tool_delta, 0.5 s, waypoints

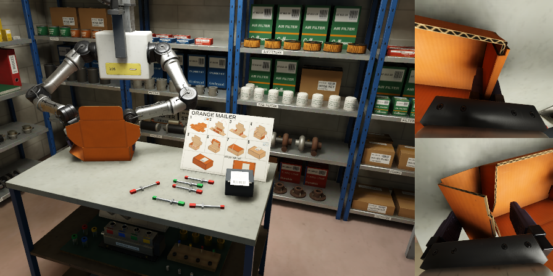R -648 688 1537, 30 95 2, 95 -30 7, 94. L -391 719 1556, 0 100 0, 100 0 7, 9. Base. Camera 759, 1 39 92, 100 -2 0

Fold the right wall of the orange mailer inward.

R500554492495500500500 L500499501500500500491 B500500500
